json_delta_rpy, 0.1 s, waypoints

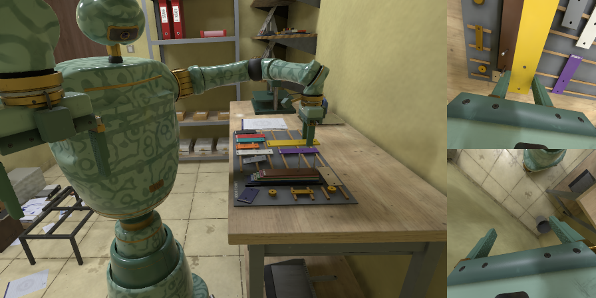R 386 -334 283, 0 0 -100, 0 100 0, 110. L 519 353 137, -1 1 -100, -54 84 1, 44. Base. Camera 753 -461 463, -53 75 -40, 82 56 -5

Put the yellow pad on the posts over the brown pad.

{"right": {"position": {"x": -0.4, "y": -0.3, "z": 0.3}, "rotation": {"roll": 0.1, "pitch": 0.0, "yaw": 0.0}}, "left": {"position": {"x": 13.7, "y": -33.1, "z": -5.3}, "rotation": {"roll": 0.1, "pitch": -0.3, "yaw": 0.2}, "grip": 0.32}, "base": {"forward": -0.4, "left": -0.1, "turn_left": 0.0}}
